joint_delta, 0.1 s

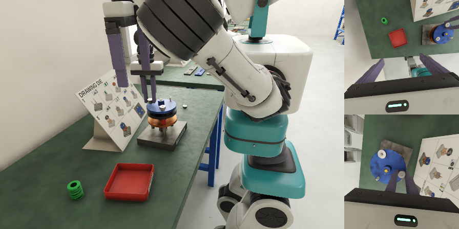R joints 114 19 -106 89 -67 83 149, 467 -59 1021, 0 1 -100, 100 10 0, 25. L joints 145 45 -106 96 131 -110 53, 366 238 1236, 0 0 -100, 0 -100 0, 128. Torso joints 367. Base. Camera 112 724 1394, 28 -84 -47, -96 -29 -5

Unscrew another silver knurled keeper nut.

R491502514504485509383475 B500500500
